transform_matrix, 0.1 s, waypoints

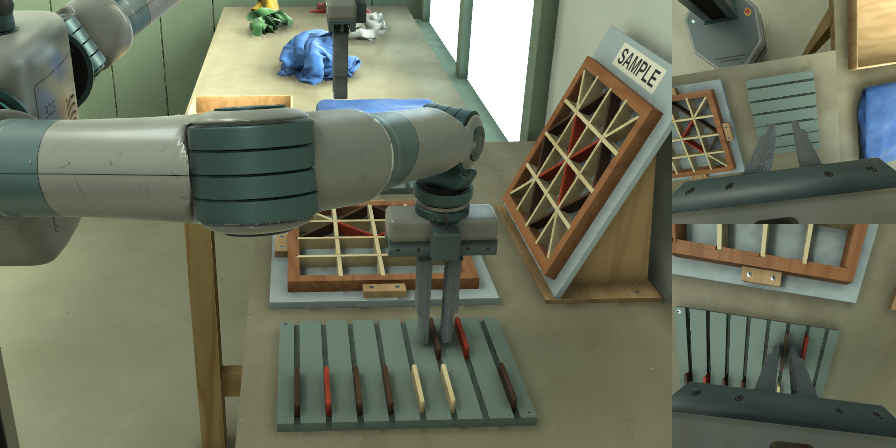R 622 -222 14, 0 -1 -100, 100 0 0, 18. L 530 371 156, 0 0 -100, 0 100 0, 30. Camera 455 -1127 602, 4 90 -43, 100 -4 0
right matrix: -0.002 1.000 0.002 0.622 1.000 0.002 -0.005 -0.222 -0.005 0.002 -1.000 0.014; gripper: 0.018
left matrix: -1.000 0.000 0.002 0.530 0.000 1.000 -0.001 0.371 -0.002 -0.001 -1.000 0.156; gripper: 0.030

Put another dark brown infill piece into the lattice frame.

right matrix: 0.005 1.000 0.003 0.622 1.000 -0.005 -0.005 -0.222 -0.005 0.003 -1.000 0.015; gripper: 0.000
left matrix: -1.000 -0.002 -0.015 0.530 -0.002 1.000 -0.002 0.371 0.015 -0.002 -1.000 0.156
